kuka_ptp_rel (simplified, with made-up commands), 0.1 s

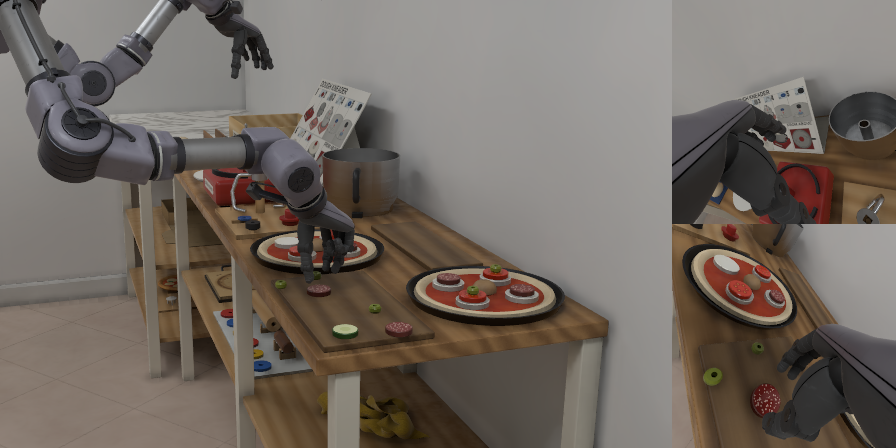R joints -1 43 87 62 -55 -33, 459 -488 55, 0 0 -100, 91 42 0, 51, tips 14 14 125, 23 80 126, 5 80 125, -11 40 66, -27 38 59. L joints 41 -12 97 155 95 -164, 650 113 344, 13 -2 -99, -91 -39 -11, 96, tips 15 12 123, 26 -105 124, 5 -106 125, -16 -106 122, -40 -102 103. Torso joints 577. Base. Camera -282 -1669 512, 53 81 -26, 84 -55 0

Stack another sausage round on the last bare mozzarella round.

R: PTP_REL {A1 0.30, A2 -0.89, A3 -1.09, A4 -0.30, A5 0.28, A6 -1.02}
R: GRIP(50.7)
